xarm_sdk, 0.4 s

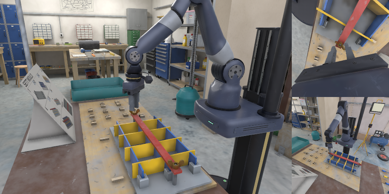R 489 -34 115, 0 0 -100, 66 75 0, 30. Base. Camera 664 752 434, -26 -91 -32, -96 28 1
arm.set_servo_cartesian([489.4, -34.3, 114.7, -179.9, -0.1, 138.4])
arm.set_gripper_position(231)
base.move(0.0, 0.0, 0.0)

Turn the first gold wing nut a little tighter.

arm.set_servo_cartesian([489.2, -34.7, 92.7, -179.9, -0.1, 138.8])
base.move(-0.1, 0.1, 0.0)
